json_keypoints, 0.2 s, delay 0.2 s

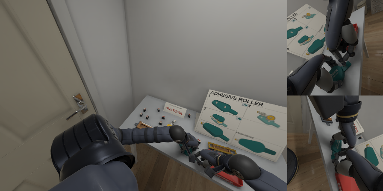R 440 25 838, -9 -18 -98, 43 88 -20, 0, tips 33 78 94, 28 106 124, 5 40 64, -10 37 59, -22 38 54. L 461 123 819, 0 0 -100, -92 39 0, 45, tips 15 -17 124, 24 -77 125, 6 -78 125, -10 -42 56, -22 -42 51. Camera 101 69 1436, 47 63 -63, 80 -60 0
{"right": {"points": [450.4, 46.8, 955.2, 435.4, 16.0, 839.7, 444.0, 33.6, 835.7], "thumb": [32.5, 78.0, 94.2], "index": [28.4, 105.7, 124.2], "middle": [5.2, 40.2, 63.8], "ring": [-9.6, 37.5, 59.0], "little": [-21.9, 37.8, 54.5]}, "left": {"points": [461.1, 123.1, 939.0, 431.0, 136.1, 819.0, 491.3, 110.5, 818.9], "thumb": [15.4, -17.1, 124.2], "index": [24.1, -77.4, 125.2], "middle": [5.9, -77.9, 125.1], "ring": [-10.5, -42.1, 56.3], "little": [-22.0, -41.9, 51.2]}}

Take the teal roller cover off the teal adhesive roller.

{"right": {"points": [447.0, 41.2, 931.5, 432.1, 10.4, 816.0, 440.7, 28.0, 812.0], "thumb": [32.6, 78.0, 94.0], "index": [28.8, 109.8, 121.7], "middle": [5.2, 39.8, 64.0], "ring": [-9.6, 37.5, 59.3], "little": [-21.7, 37.9, 54.5]}, "left": {"points": [461.1, 123.1, 939.1, 437.7, 133.2, 819.1, 484.6, 113.4, 819.1], "thumb": [19.4, -62.9, 105.4], "index": [21.1, -51.7, 118.3], "middle": [5.6, -53.1, 116.2], "ring": [-10.7, -42.3, 56.1], "little": [-21.4, -41.4, 51.4]}}
